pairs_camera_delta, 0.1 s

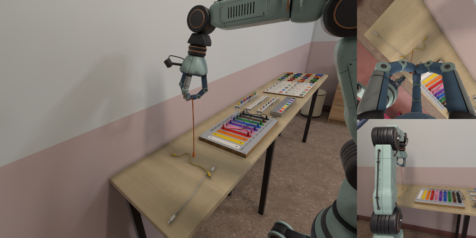R 37 -73 653, -14 91 40, 40 -31 86, 4, tips 0 -11 133, 6 4 130, -10 6 133. Base. Camera 495, -9 -90 -42

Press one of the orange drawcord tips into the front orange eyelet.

position x=+2 y=+17 z=+6 rotation rx=-3.0 ry=+21.8 rz=+11.0 grip=-4 thumb thumb_x=-1 thumb_y=+9 thumb_z=-7 index index_x=+0 index_y=+0 index_z=+1 middle middle_x=+9 middle_y=-9 middle_z=-10 | base forward=+0 left=+0 turn_left=+0.0
